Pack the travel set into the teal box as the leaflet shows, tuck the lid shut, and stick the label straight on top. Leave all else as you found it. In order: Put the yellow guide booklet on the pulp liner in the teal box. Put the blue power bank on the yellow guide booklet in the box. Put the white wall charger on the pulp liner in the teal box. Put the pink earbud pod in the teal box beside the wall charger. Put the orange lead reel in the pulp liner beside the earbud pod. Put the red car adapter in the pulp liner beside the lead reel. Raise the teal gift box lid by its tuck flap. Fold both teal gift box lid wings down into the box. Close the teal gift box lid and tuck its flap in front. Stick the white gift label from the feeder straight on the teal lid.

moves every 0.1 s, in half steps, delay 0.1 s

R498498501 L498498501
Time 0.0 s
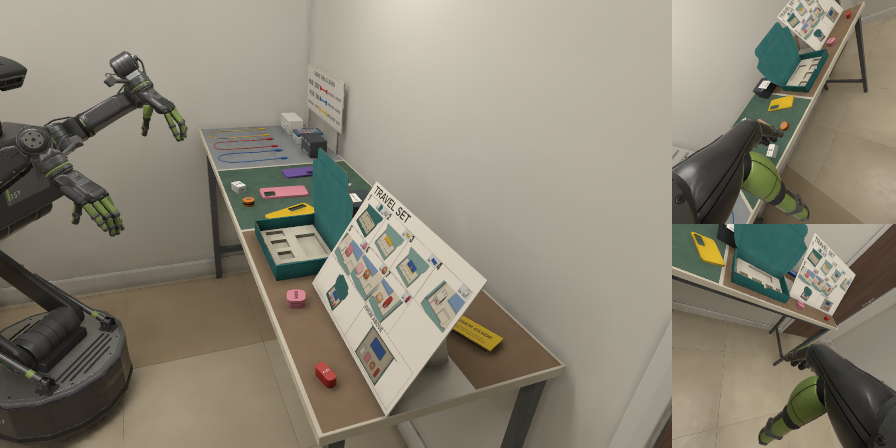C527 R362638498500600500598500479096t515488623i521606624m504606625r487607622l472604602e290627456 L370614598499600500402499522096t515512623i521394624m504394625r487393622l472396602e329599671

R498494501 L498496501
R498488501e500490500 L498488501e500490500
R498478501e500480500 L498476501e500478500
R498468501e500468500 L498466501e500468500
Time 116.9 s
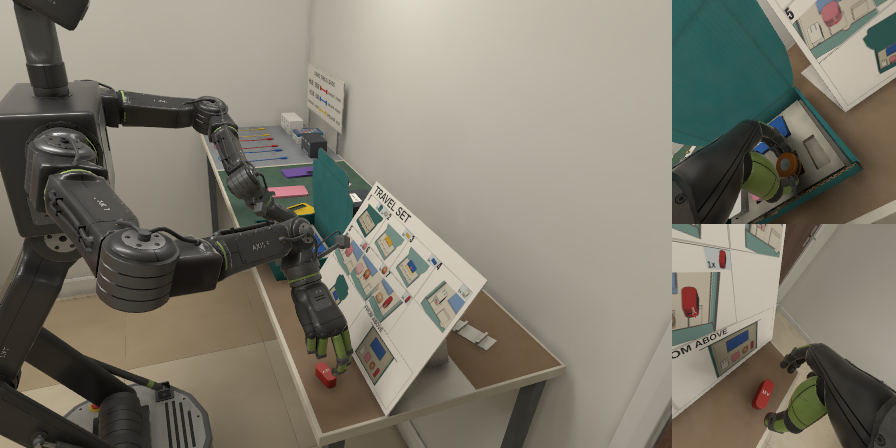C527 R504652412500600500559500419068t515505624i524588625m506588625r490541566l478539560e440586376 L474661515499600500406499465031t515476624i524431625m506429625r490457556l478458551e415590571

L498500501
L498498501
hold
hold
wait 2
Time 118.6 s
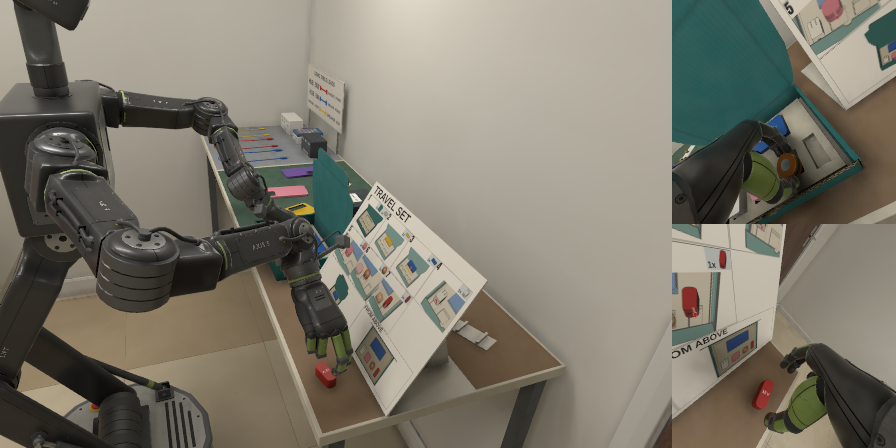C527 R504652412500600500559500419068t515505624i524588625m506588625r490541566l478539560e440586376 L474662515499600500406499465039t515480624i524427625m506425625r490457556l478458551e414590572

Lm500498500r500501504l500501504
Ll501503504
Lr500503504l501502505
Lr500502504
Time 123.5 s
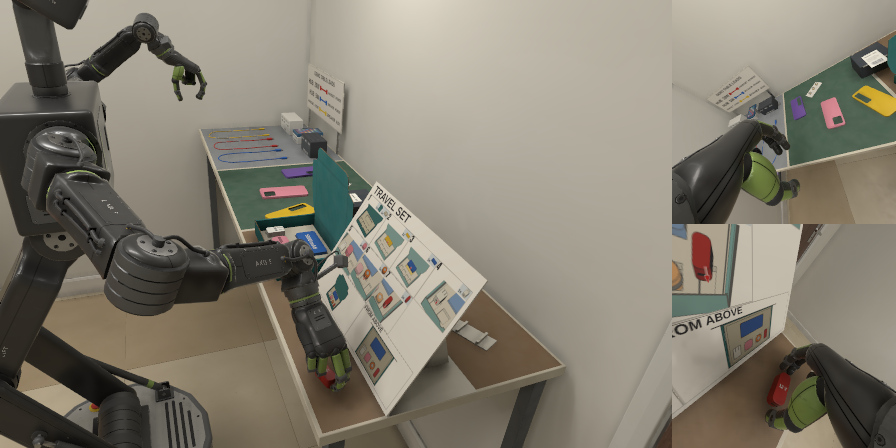C527 R504663413500600500559500420058t515510625i524583625m506583626r490541566l479539560e442590378 L389587616500600500421500439045t515483624i524424625m506423625r490460566l479461560e307582605

Rt500503500i500495500m500495500l501500500
Ri500495500m500495500l500500501
Ri500495500m500495500
Rt500504499m500498499l500500499
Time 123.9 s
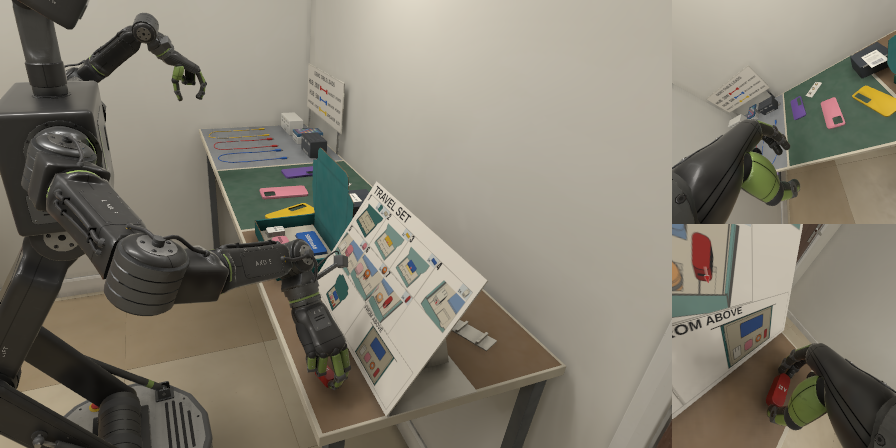C527 R504663413500600500559500420046t515515625i524576626m506576626r490541566l479539560e442590378 L389587616500600500421500439045t515483624i524424625m506423625r490460566l479461560e307582605

Rt500510498i499496499m500495498r500500498l500500498
Rt501517497i499493499m500493498r500500497l501500497
Rt501517497m500492498
Rt501518497i499491499m500490498r500500497l501500497
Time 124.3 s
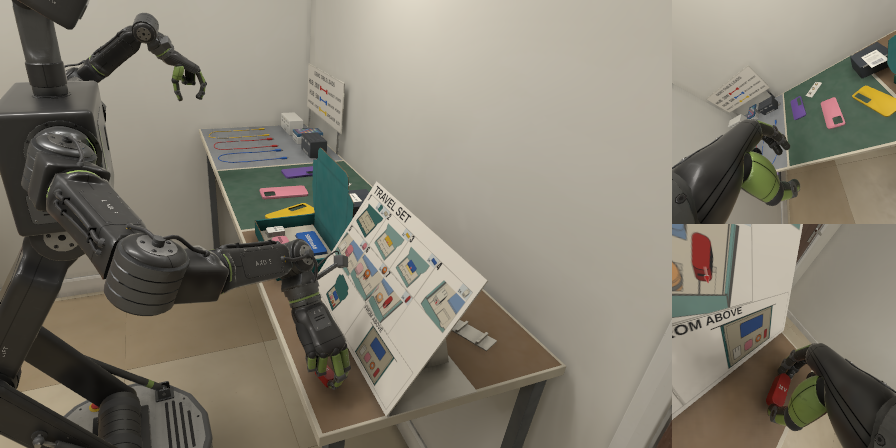C527 R504663413500600500559500420044t515517624i524575625m506576625r490540564l479539558e442590378 L389587616500600500421500439045t515483624i524424625m506423625r490460566l479461560e307582605

Rr500500497
Rl500500498
Rr500500497l500500498
hold
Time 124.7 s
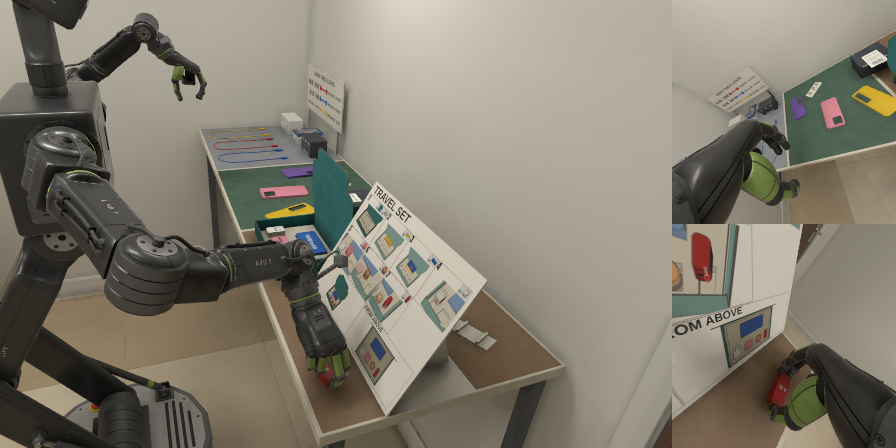C527 R504663413500600500559500420043t515517624i524574626m506576625r491540560l479539555e442590378 L389587616500600500421500439045t515483624i524424625m506423625r490460566l479461560e307582605

R499482498r499500497l500501498
R499456498
R496432507500498500500
R492418523502492499500r500501498l500501498
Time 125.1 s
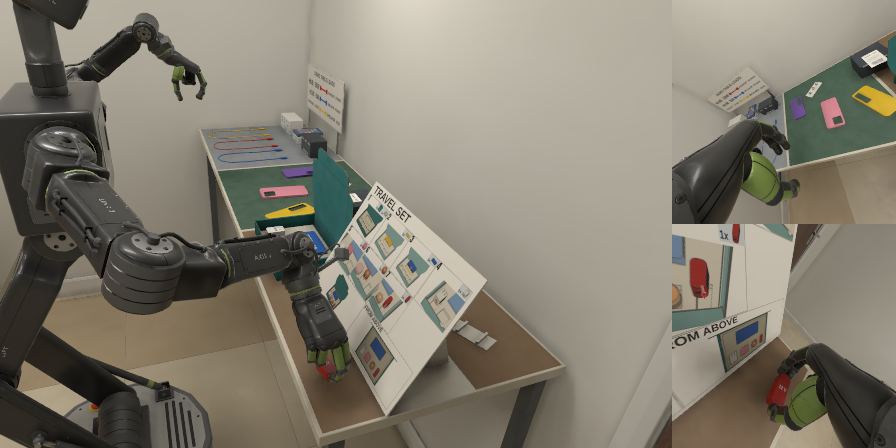C527 R504655414500600500560500420043t515517624i524574626m506576625r490540558l479540553e441587377 L389587616500600500421500439045t515483624i524424625m506423625r490460566l479461560e307582605

R485430552500478500500e504480501
R474462591500462500500e519488516
R469490618501452502500t500518497r500502499l500501499
R467498626500448500500
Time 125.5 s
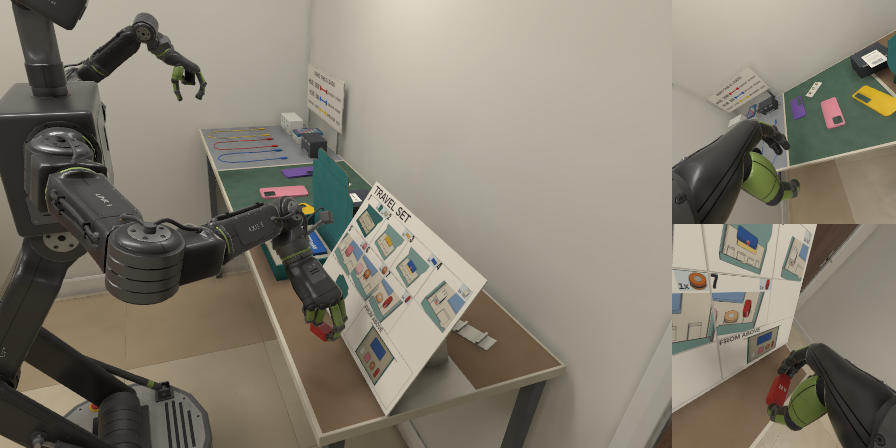C527 R500646428500600501575500434043t515517624i524574626m506576625r490541556l478541551e442585378 L389587616500600500421500439045t515483624i524424625m506423625r490460566l479461560e307582605

R467500626502448499500
R464498625502448499500
R464498623502448499500e537510554
R466498623502448499500e538504560
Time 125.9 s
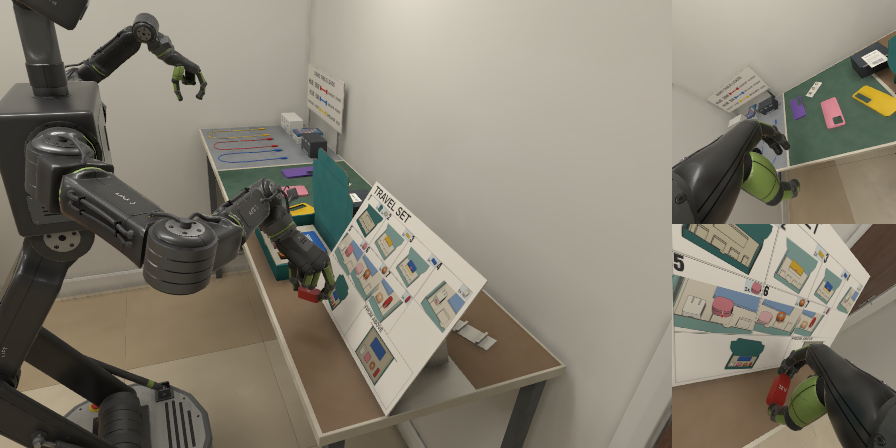C527 R492646460500600501596500473043t515517624i524574626m506576625r490543556l478542550e452588391 L389587616500600500421500439045t515483624i524424625m506423625r490460566l479461560e307582605

R468496622502448499500e537504563
R465498621502450501500e534506568
R465498621502450501500
R466498623502448499500
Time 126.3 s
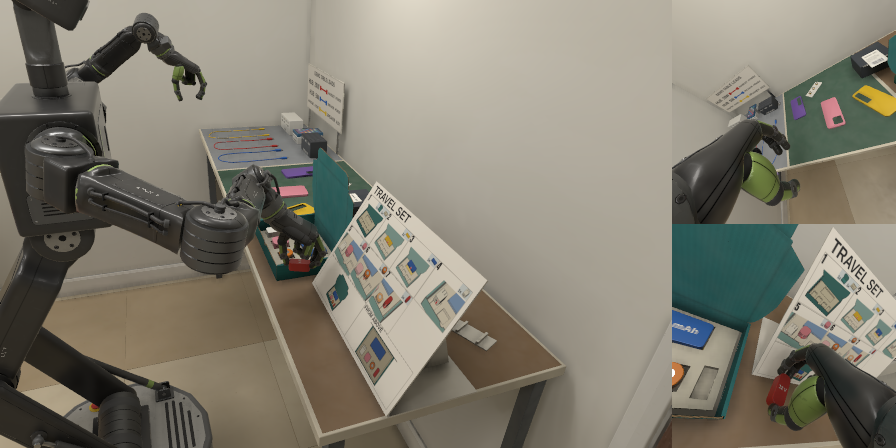C527 R484646487500600501599500512043t515517624i524574626m506576625r490543556l478542550e460589406 L389587616500600500421500439045t515483624i524424625m506423625r490460566l479461560e308582605

R470510605502456499500
R477532576502468499500
R485548545502480499500e503524534
R494550516e500518515
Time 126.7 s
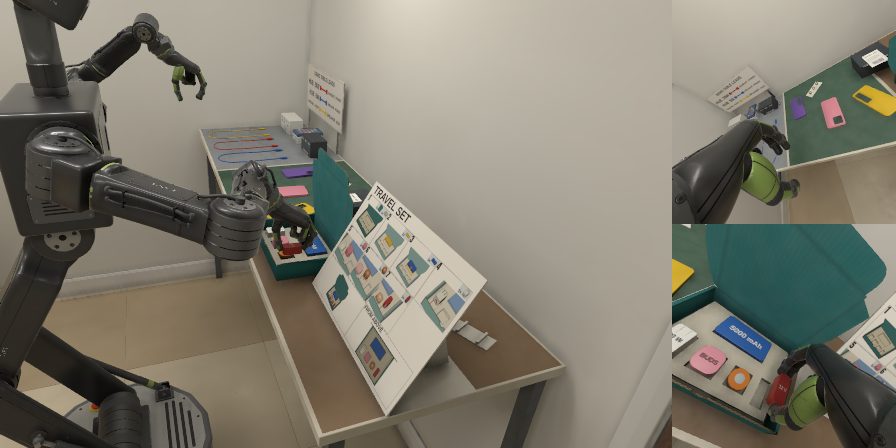C527 R479652506500600501593500537043t515517624i524574626m506576625r490543556l478542550e463594419 L389587617500600500421500439045t515483624i524424625m506423625r490460566l479461560e307582605

R499536498e497516503
hold
hold
R499498498
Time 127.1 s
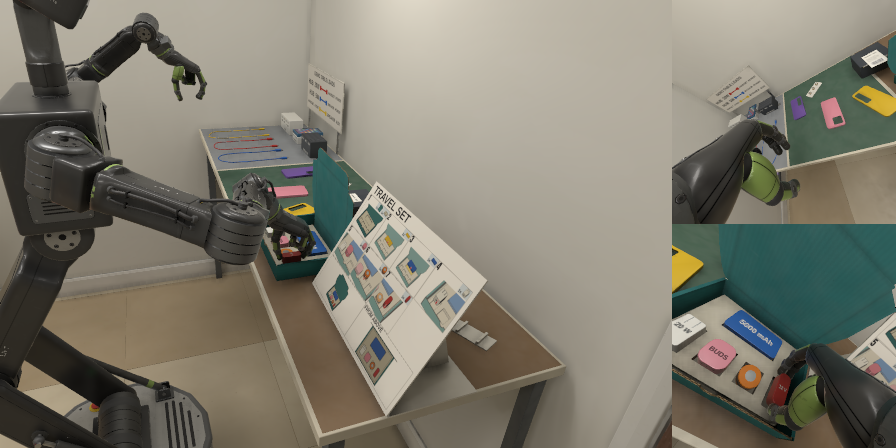C527 R479657506500600502593500538043t515517624i524574626m506576625r490543556l478542550e462596419 L389587616500600500421500439045t515483624i524424625m506423625r490460566l479461560e307582605

hold
R499502498
R499506496
R499510496
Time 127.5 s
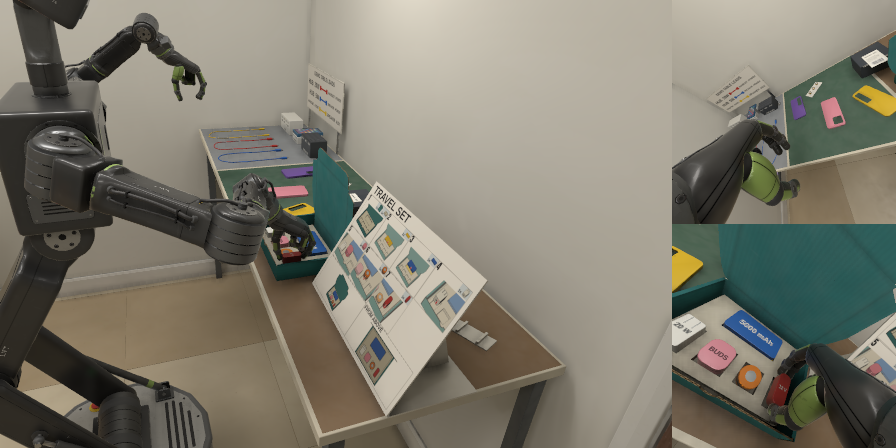C527 R479658506500600502593500537043t515517624i524574626m506576625r490543556l478542550e462596419 L389587616500600500421500439045t515483624i524424625m506423625r490460566l479461560e307582605

R499512496
R499512496
R499510498
R499508498
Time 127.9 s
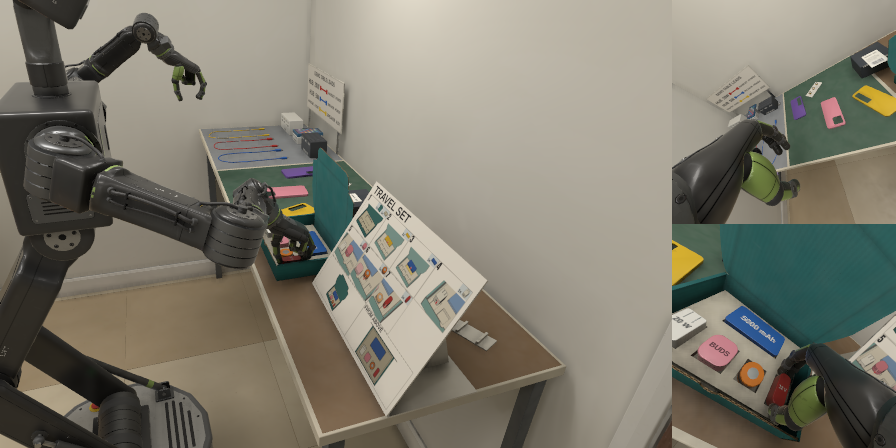C527 R479660506500600502593500537043t515517624i524574626m506576625r490543556l478542550e462598419 L389587616500600500421500439045t515483624i524424625m506423625r490460566l479461560e307582605

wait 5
R499498496
hold
R499498496
hold
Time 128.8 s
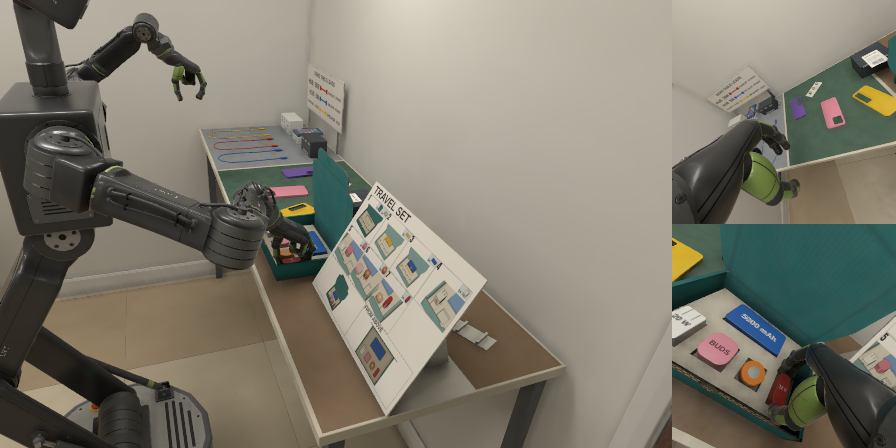C527 R479661506500600502593500537043t515517624i524574626m506576625r490543556l478542550e462598419 L389587616500600500421500439045t515483624i524424625m506423625r490460566l479461560e307582605

hold
Rt501513498i499494499m500493498
Rt500505500i500498500m500497500
Rt500499500i500501500m500501500
Rt500497500i500503500m500503500
Rt500496500i500505500m500505500
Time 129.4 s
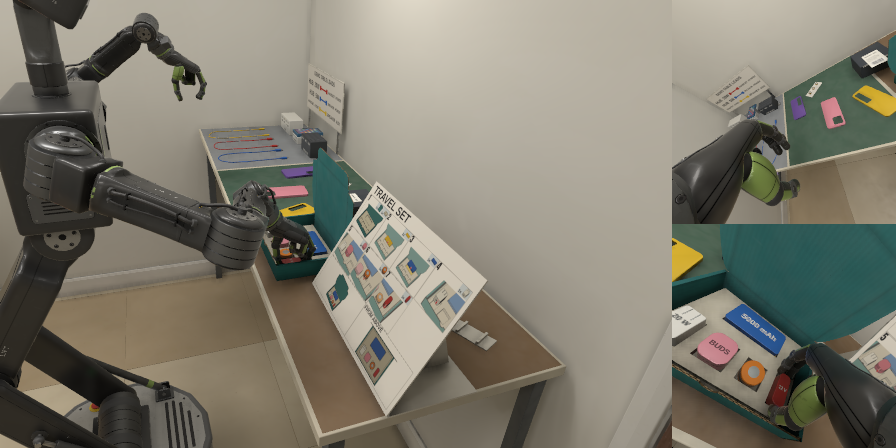C527 R479661505500600502593500537047t515515624i524576626m506577626r490543556l478542550e462598419 L389587616500600500421500439045t515483624i524424625m506423625r490460566l479461560e307582605

Rt500494500i500508500m500506500r500500503l500498504
Ri500505500m500504500r500499503l500499503
Rt500495500r500498507l501498506
Rr500499503l501499503
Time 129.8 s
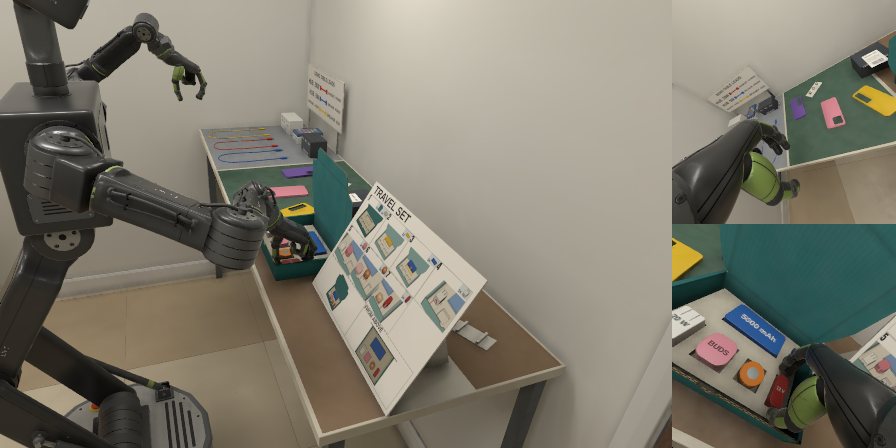C527 R480661506500600502593500537057t515510624i524583626m506583626r490541559l478540554e462598419 L389587616500600500421500439045t515483624i524424625m506423625r490460566l479461560e307582605

R499498498l500500502
R501494498r500500502l500500502
R499476498r500500503
R498458499t500501500r500500502
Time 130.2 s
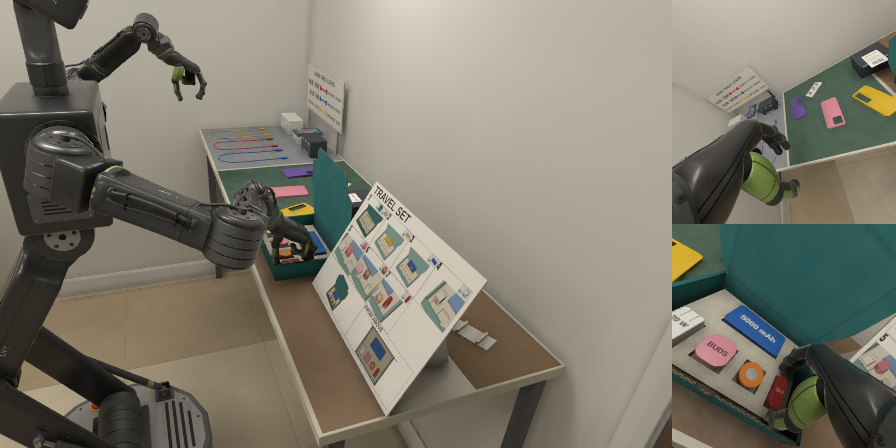C527 R480660506500600502593500537059t515508624i524583626m506583626r490541562l478540557e462598419 L389587616500600500421500439045t515483624i524424625m506423625r490460566l479461560e307582605

R486452504t500503500r500500502l501500502
R469456508
R446474516500502500500e508490529
R430490524498502501500r500499501
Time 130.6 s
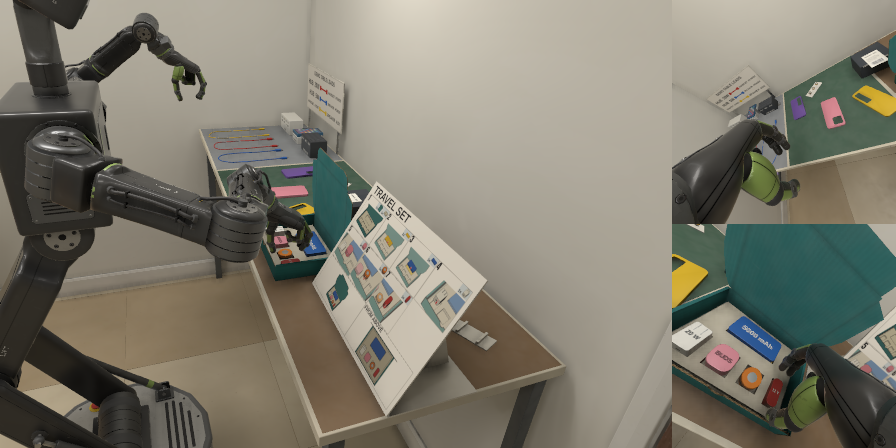C527 R473651508500600502593499537056t515511624i524583626m506583626r490541565l479539559e463594421 L389587616500600500421500439045t515483624i524424625m506423625r490460566l479461560e307582605

R424498526498502501500
R427500523498502501500
R446512516
R469524508
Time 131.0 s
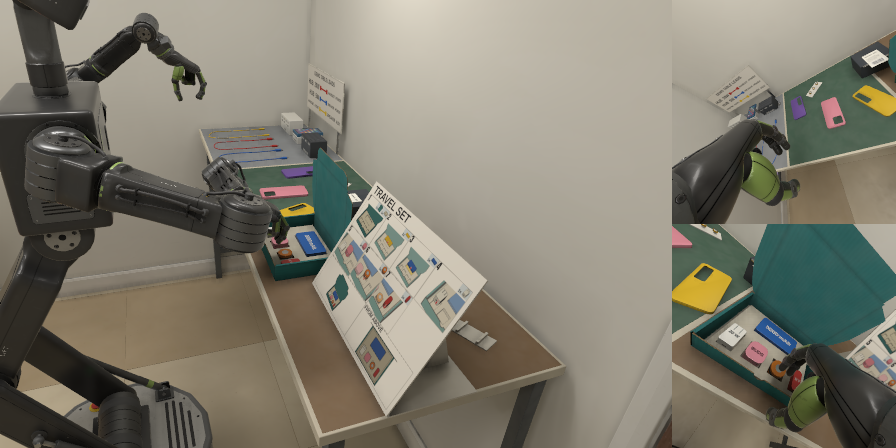C527 R459651513500600501593500536056t515511624i524583626m506583626r490540566l479539559e463597430 L389587617500600500421500439045t515483624i524424625m506423625r490460566l479461560e307582605

R488532501
R493534498
R490522494
R483510490e499504502
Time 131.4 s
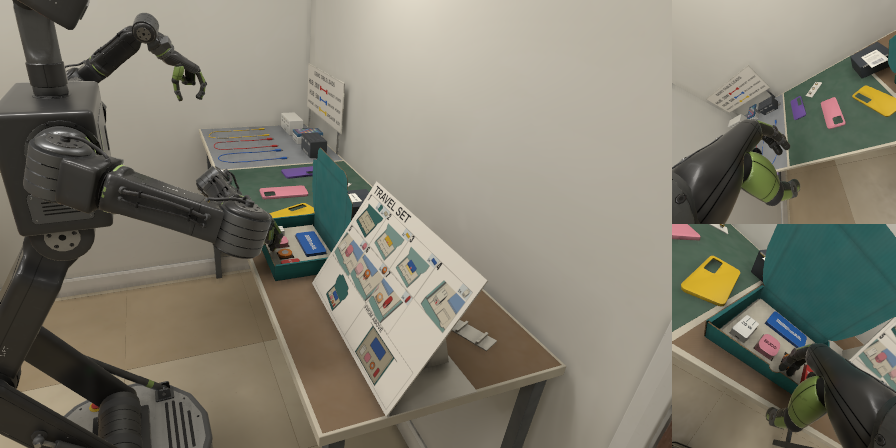C527 R456658513499600500593500536056t515511624i524583626m506583626r490540566l479539559e462601433 L389587616500600500421500439045t515483624i524424625m506423625r490460566l479461560e308582605

R479500489e499500504
R477498490e499502504
R477498490m500499500
R479498489
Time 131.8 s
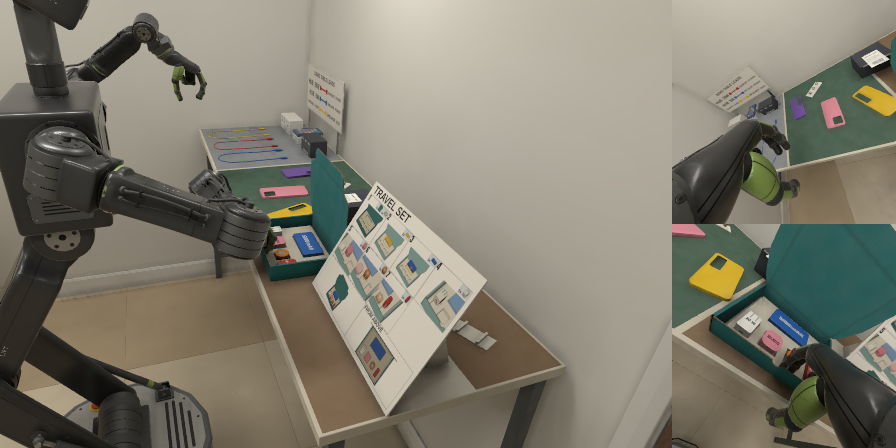C527 R452659512500600501593500536057t515511624i524583626m506583626r490540566l479539559e462602433 L389587616500600500421500439045t515483624i524424625m506423625r490460566l479461560e307582605

R479498489i499498500
R479498491
R486498493
hold
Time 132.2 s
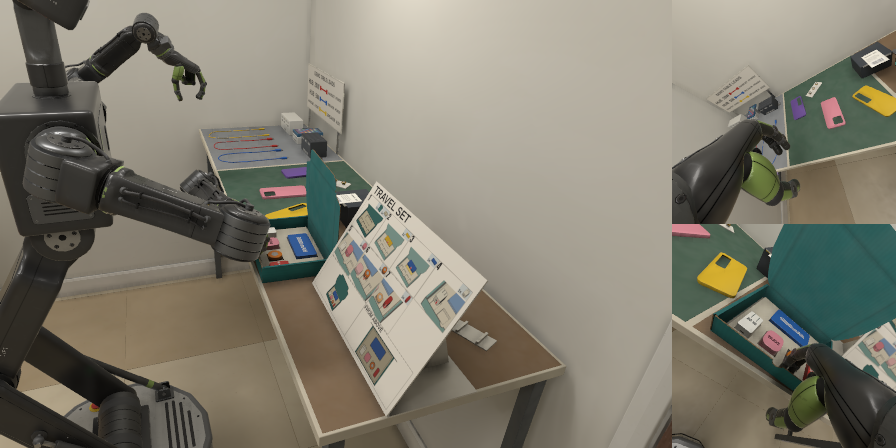C527 R448659510500600501593500536057t515511624i523583626m506583626r490540566l479539559e461604433 L389587616500600500421500439045t515483624i524424625m506423625r490460566l479461560e308582605

hold
Ri500498499
L502498493
R502490499 L520498482503506495500
R506480500 L542496470506516492500
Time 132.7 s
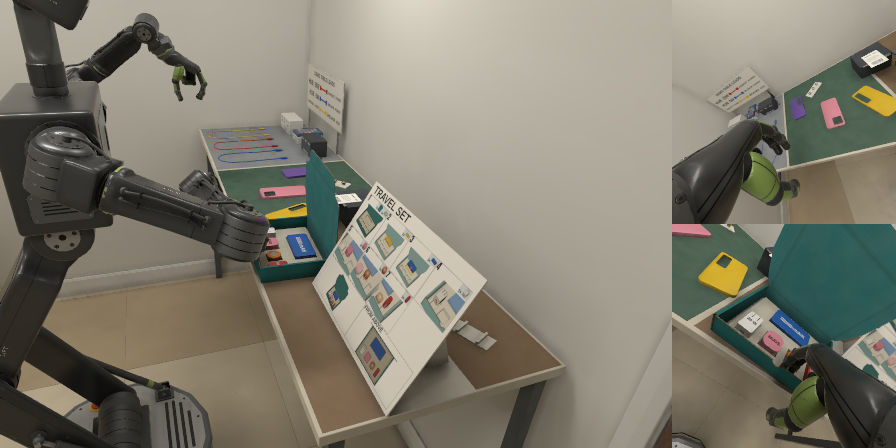C527 R448658510499600500593500536056t515511624i523582625m506583626r490540566l479539559e462603433 L391587615501600501420501440045t515483624i524424625m506423625r490460566l479461560e308582606

R504468499 L564496459507524488500
R501460498i500500501 L583498445509532485500
R501462498i500501501 L592498439510534483500
R503466495e506478500 L597496437510536481500
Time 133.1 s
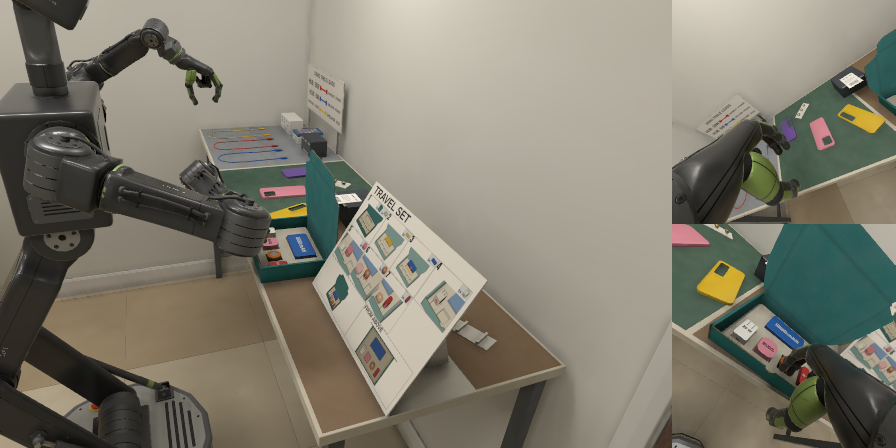C527 R449651510500600501593500536056t515511624i523582625m506583626r490540566l479539559e463600433 L409587605512599506410513459045t515483624i524424625m506423625r490460566l479461560e315577609

R513460486501496496500e508470483 L599496437507538478500
R529448478504490491500e508462459 L599498437505538478500
R547430465507482488500e504448427 L597498437503538479500
R558412454508478483500 L597498437503538479500
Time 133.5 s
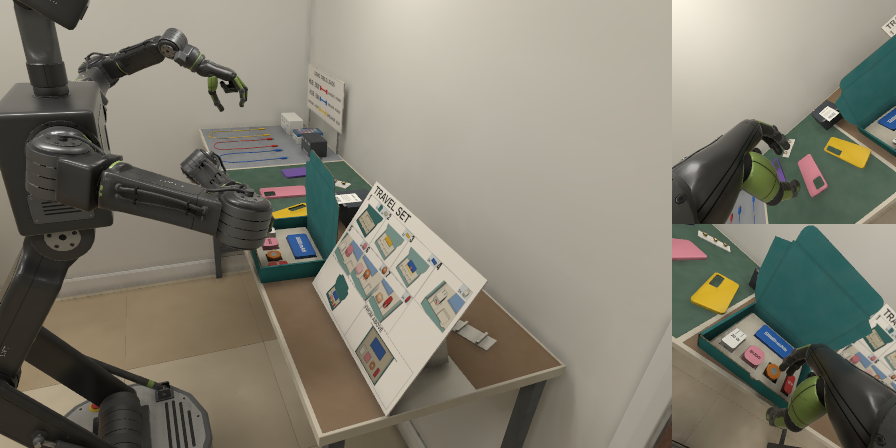C527 R453642508504600502591496541056t515511624i523582626m506583626r490540566l479539559e464595429 L428587593526597505405526484045t515483624i524424625m506423625r490460566l479461560e323573612

R565402448508476483500 L590498441501534479500
R567400447510474483500 L578498451501530481500
R567400449512474482500 L559498464500522485500e542488503
R567400449512474484500 L539498475499514488500e529490501
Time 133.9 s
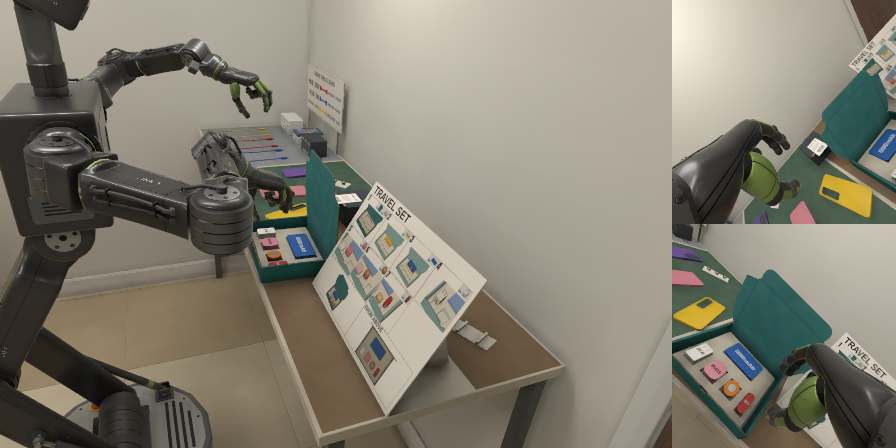C527 R471618496517598513579479558056t515511624i523582626m506583626r490540566l479539559e458580399 L449587581539592497408539508045t515483624i524424625m506423625r490460566l479461560e339569614

R567400449513474486500 L517496487
R567400449514476484500 L503498497499502498500
R564406450515476486500
R559416456512478489500e459480455
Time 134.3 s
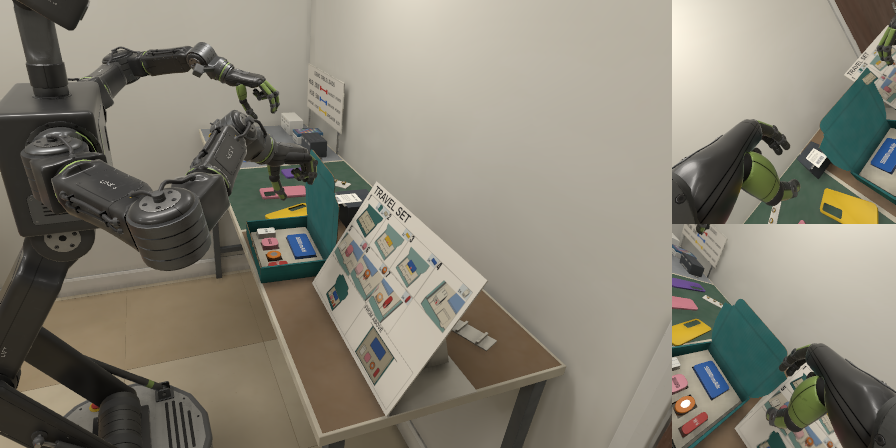C527 R485597486524594526564465569056t515511624i523582626m506583626r490540566l479539559e446575381 L452587579542591495410542511045t515483624i524424625m506423625r490460566l479461560e340568614

R547434465510484489500e475488474
R529456478508490492500e486498487
R514478490
R503490495502498499500
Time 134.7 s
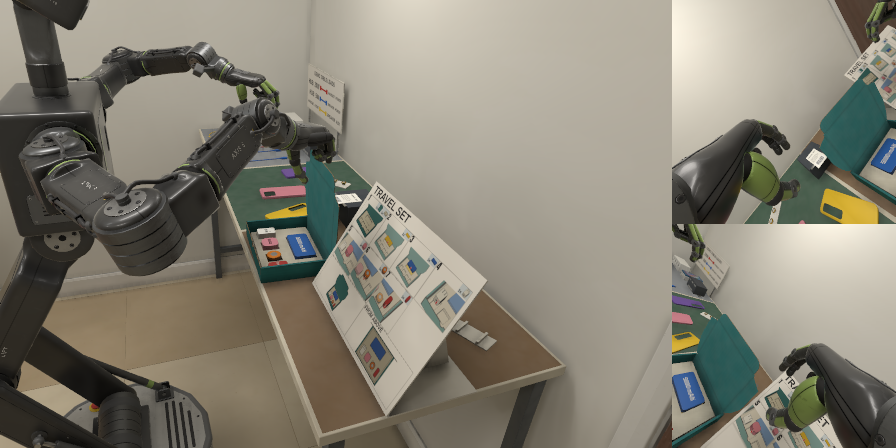C527 R493587481526591533555458572056t515511624i523582626m506583626r490540566l479539559e442573377 L452587579542591495410542511045t515483624i524424625m506423625r490460566l479461560e340568614

L498498499
R496500499
B499501499
B493505490
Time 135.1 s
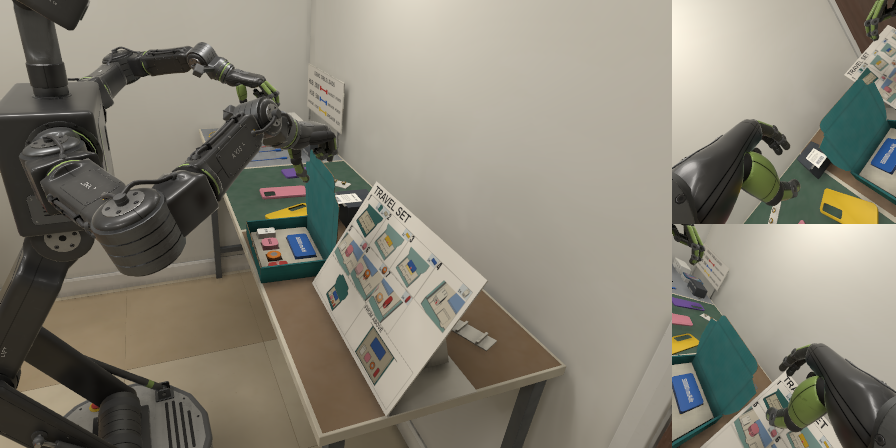C527 R493587480526590534555457572056t515511624i523582626m506583626r490540566l479539559e441573377 L452587579542591495410542511045t515483624i524424625m506423625r490460566l479461560e340568614

B484512475
B479516466
B481514471
B490507485
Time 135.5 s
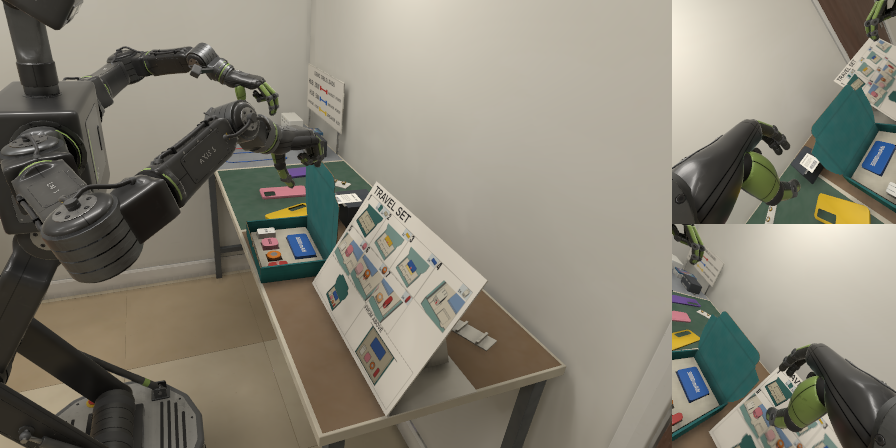C527 R482586472529590532561457567056t515511624i523582626m506583626r490540566l479539559e423573373 L449586574542591492411542518045t515483624i524424625m506423625r490460566l479461560e342568618

hold
hold
hold
R499498498
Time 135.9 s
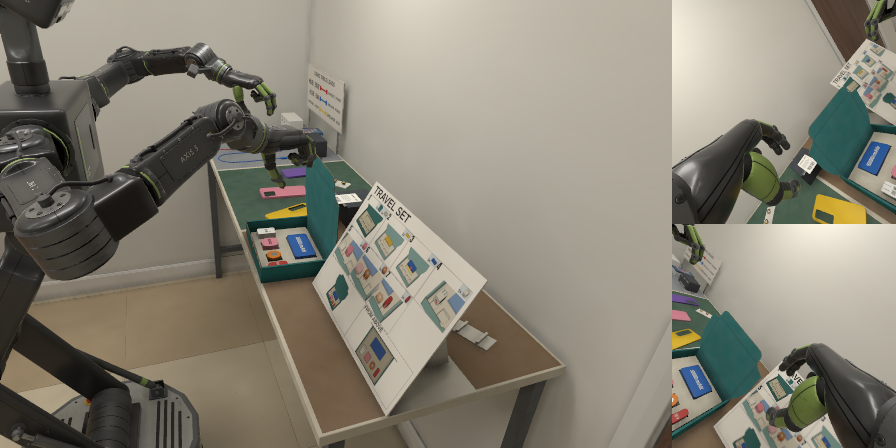C527 R484587471528591531562458566056t515511624i523582626m506583626r490540566l479539559e423573373 L452587573541591491411541519045t515483624i524424625m506423625r490460566l479461560e343568618

hold
hold
hold
hold
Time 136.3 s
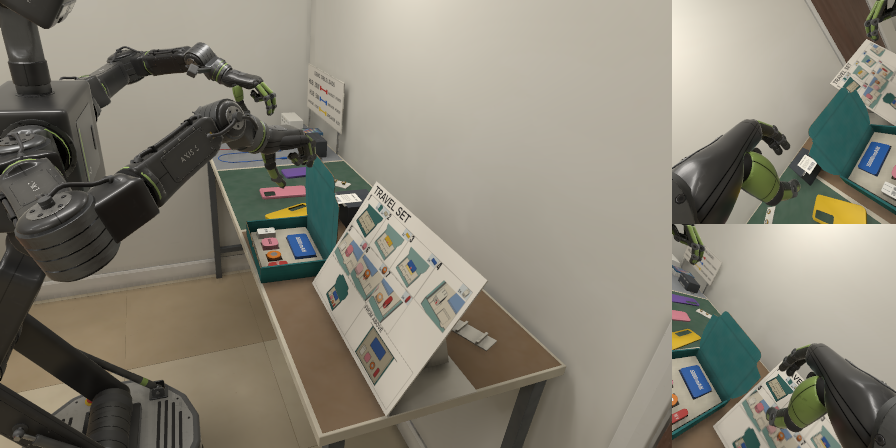C527 R482586471529590531561457567056t515511624i523582626m506583626r490540566l479539559e423573373 L450586573541591491411542519045t515483624i524424625m506423625r490460566l479461560e342568618

hold
hold
R495502497e500506500 L496502499e498506501
R493514498e500518500 L494514500e500518500
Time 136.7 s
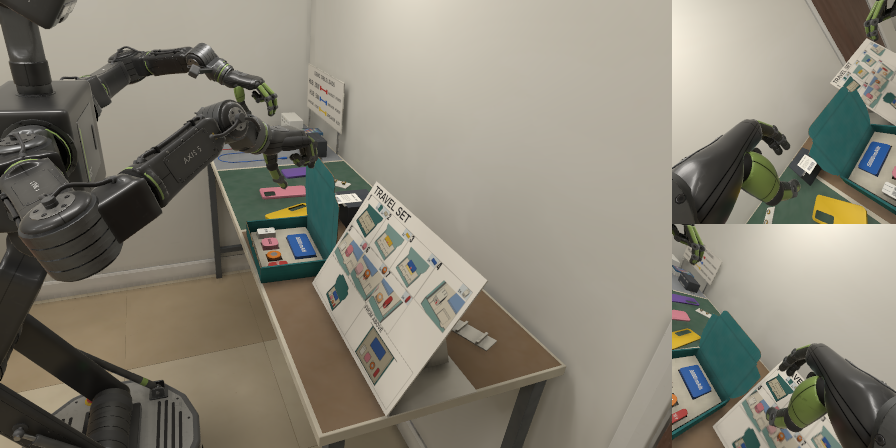C527 R483587471529591531561457567056t515511624i523582626m506583626r490540566l479539559e423574373 L451587573541591491411542519045t515483624i524424625m506423625r490460566l479461560e343568618

R496528499e500530500 L496528499e500530500
R498540501e502540501 L498540499e502540499
R500548500e500544500 L499548498e500546500
R500548500e500544500 L500548500e500544500
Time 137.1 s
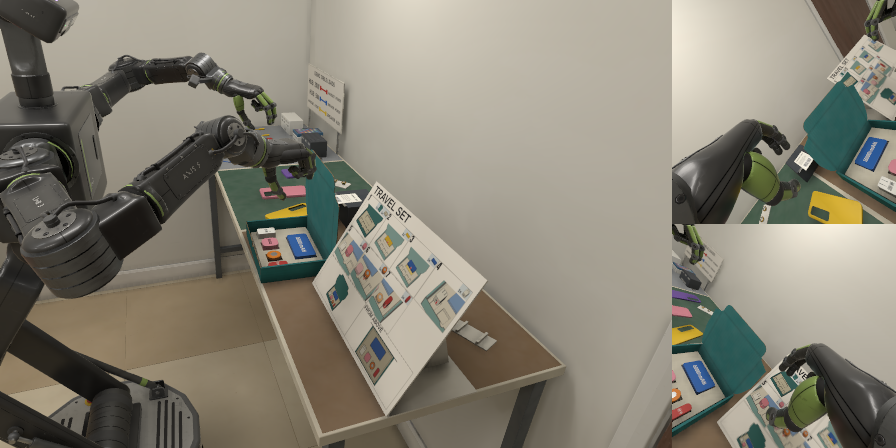C527 R483596471529591531561458567056t515511624i523582626m506583626r490540566l479539559e422582373 L450596573541591491411542519045t515483624i524424625m506423625r490460566l479461560e343577618

R498544499e500546500 L498544501e500544500
R498540499e500544500 L496540499e500544500
R498538499e500542500 L498540499e500544500
R498540501e501544502 L498542499e502544499
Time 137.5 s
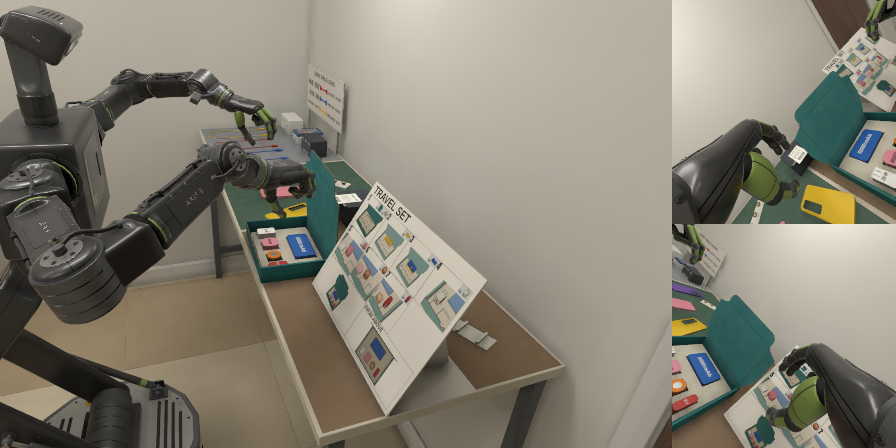C527 R483606471529590531561457566056t515511624i523582626m506583626r490540566l479539559e422591373 L450606573541591491411542519045t515483624i524424625m506423625r490460566l479461560e342587618

R498544501e501546502 L498544499e500544500
R498544501e500546500 L498544501e500544500
R498542499e500544500 L500540500e500544500
R498540499e500544500 L498538499e502544499
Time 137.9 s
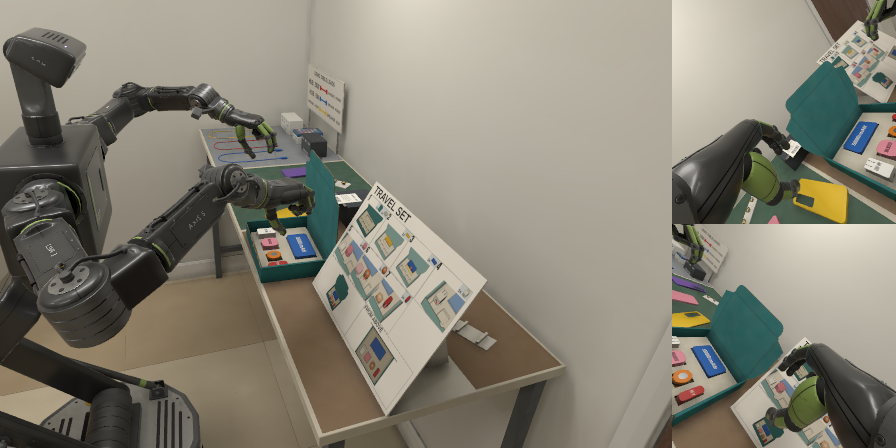C527 R483616471529590531561457567056t515511624i523582626m506583626r490540566l479539559e422601373 L450616573541591491411542519045t515483624i524424625m506423625r490460566l479461560e343596618

R498540499e500544500 L498540499e500546500
R498536499e500542500 L498538499e500544500
R498530501e502540501 L498530499e502540499
R498518501e502526501 L498516501e502526499
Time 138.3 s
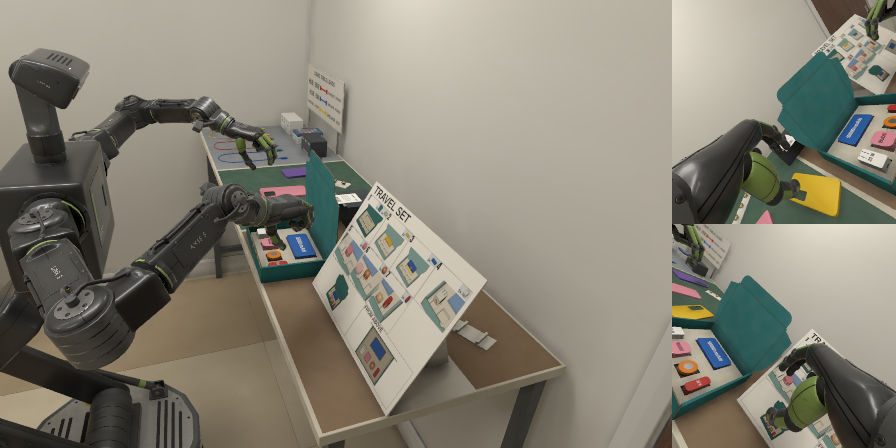C527 R483624471529590531561457567056t515511624i523582626m506583626r490540566l479539559e423611373 L450625573541591491411542519045t515483624i524424625m506423625r490460566l479461560e343606618

hold
hold
hold
hold
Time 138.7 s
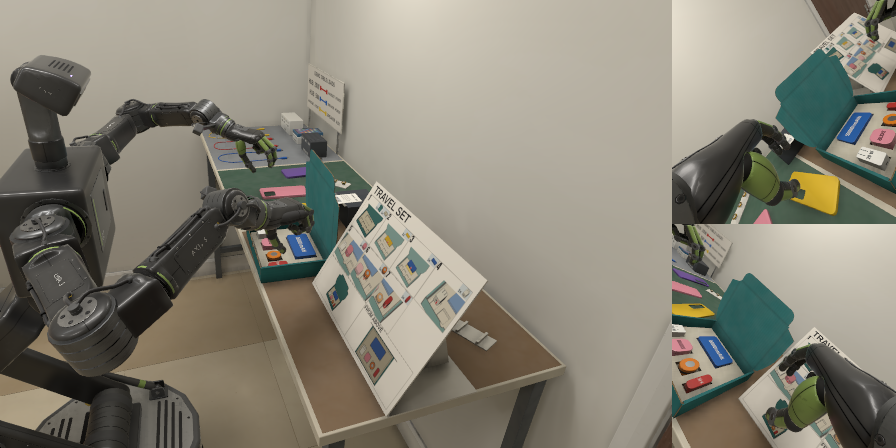C527 R483625471529590531561457567056t515511624i523582626m506583626r490540566l479539559e423612373 L450625573541591491411542519045t515483624i524424625m506423625r490460566l479461560e343607618

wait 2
Lt500504501i499494502m500507497
Lt500514501i496484502m499522485
Lt500523500i493477500m499531465
Lt500524498i494478497m500524457
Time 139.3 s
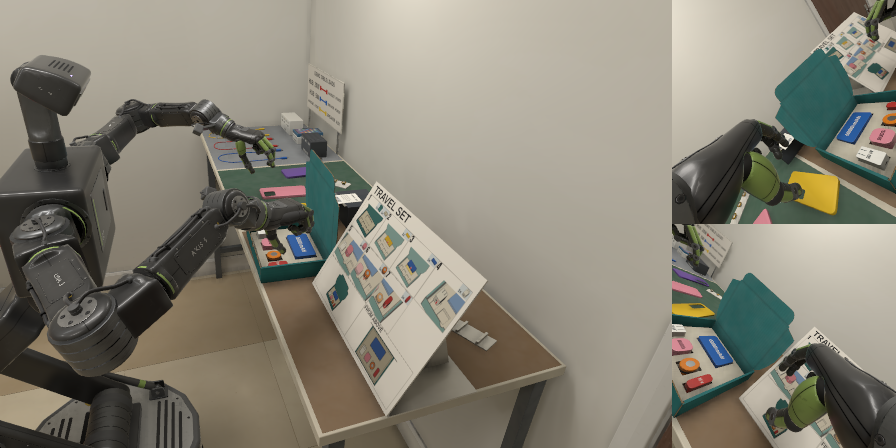C527 R483625471529590531561457567056t515511624i523582626m506583626r490540566l479539559e423612373 L450625573541591491411542519055t515496626i520407627m505446609r490460566l479461560e343607618

Li495487496m501511467
Lm501502487
Lm501500494
Lm500500497
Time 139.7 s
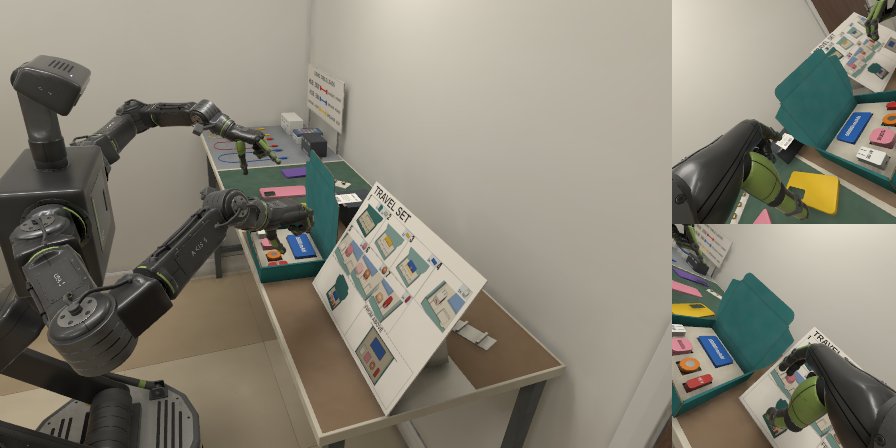C527 R483625471529590531561457567056t515511624i523582626m506583626r490540566l479539559e423612373 L450625573541591491411542519069t515511623i515398625m506456577r490460566l479461560e343607618

hold
R502498499505504503500 L503486497501496502500t501484501i500511500
R509498502513510511500 L513464495500490506500
R518500504524516521500 L523436492499484511500t500486501i500510500
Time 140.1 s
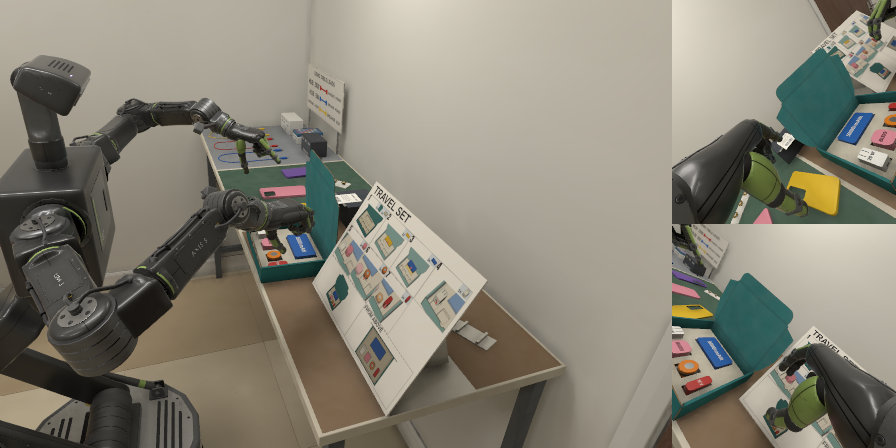C527 R483625472526590535565457562056t515511624i523582626m506583626r490540566l479539559e423612373 L452622573539592493410540515052t515500625i515408626m506457574r490460566l479461560e346605617

R524500506534520526500 L532414489500478516500t500489500i500510500
R527500507541524531500 L545402482499472519500t500487500i500512500e585420463
R527500509542528534500 L555402471499468519500t500488500i500511500e593406445
R528502511542528534500 L565416456501470518500t500489500i500511500
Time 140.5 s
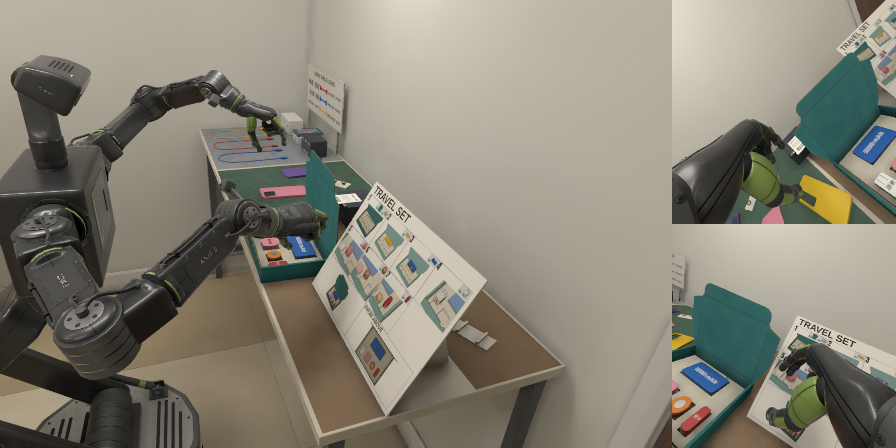C527 R488625474515583553582459541056t515511624i523582626m506583626r490540566l479539559e424614374 L459605571529596497404529499035t515487625i515419626m506457574r490460566l479461560e358594613

R528500513544528534500 L577440441501472518500t500491500i500511500
R531498517544528534500 L581468431500476516500t500492500i500505500
R533494522544528534500 L579490430501482512500t500497500i500505500
R536488534542528534500 L574500433500484508500t500501500i500502500
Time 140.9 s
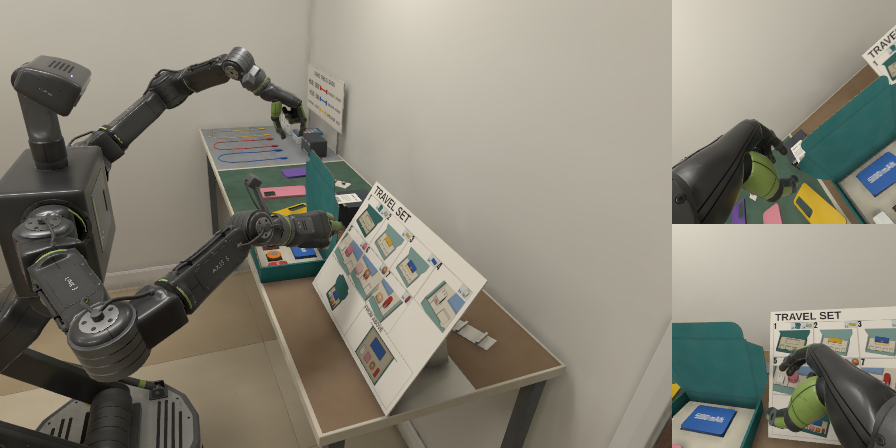C527 R496625479508562578597478507056t515511624i523582626m506583626r490540566l479539559e427618377 L478595556514599502403515479018t515476625i515429626m506457574r490460566l479461560e386577590

R540478543537526532500 L569502439500486506500t500496499i500508499m500500499r500500499l500500499e570484405
R539476546531522525500e538502544 L557500450500488506500t500499500i500502500m500499500r500500501e557488411
R529480538523516517500 L542498462501492504500t500493499i500506499m500500499r500500499
R517484525515510511500 L523500477501494502500t499500500i500498500m500500501r500500501
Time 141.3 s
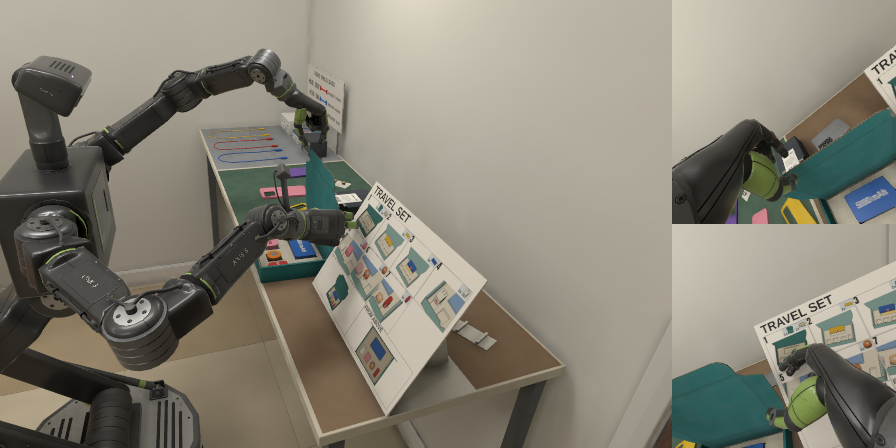C527 R505620488511544589599498489056t515511624i523582626m506583626r490540566l479539559e435619385 L491595544508600503405509471014t515474624i516434625m506456574r490460566l479461559e399574571

R505492513 L506500492t500501500
R499494504 L498498501i499497500l500500501
Lt500501500
hold
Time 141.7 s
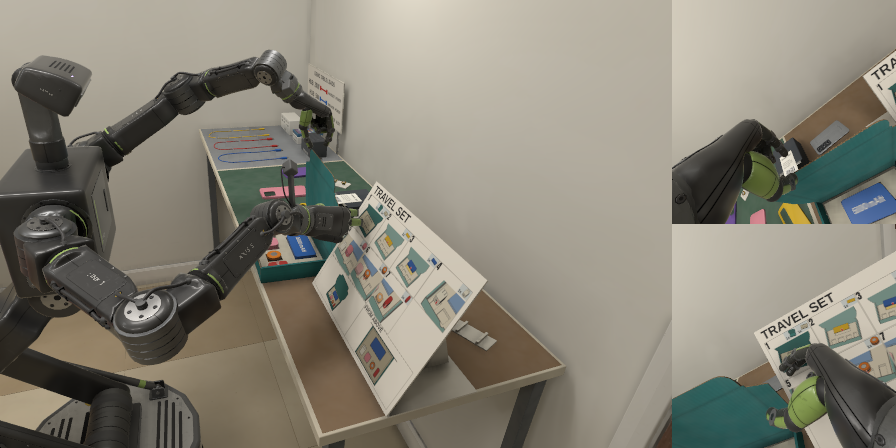C527 R506619490512542590599500487056t515511624i523582626m506583626r490540566l479539559e436619387 L492595543508600503405509469015t515475624i515432625m506457575r490460566l478461560e400574569

hold
hold
R495498503
hold
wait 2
